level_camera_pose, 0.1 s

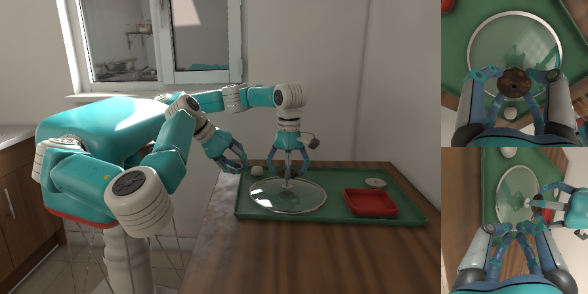R 43 322 759, 66 74 13, 59 -40 -70, 13, tips 0 -14 123, 13 0 123, 0 13 123, -13 0 123. L 175 359 790, 0 100 0, -20 0 -98, 51, tips 0 32 122, 33 0 123, 0 -33 123, -32 0 123. Base. Camera 433, -1 33 94, 100 4 0
R511581440566574513559460430013t500500500i500500500m500500500r500500500 L544590447500600500480500402051t500500500i500500500m500500500r500500500 B500500500

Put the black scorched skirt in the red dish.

R510581439566574513559460430013r499500500 L544590448500600500480500402036t500490497i483500495m500517495r515500495 B499500497
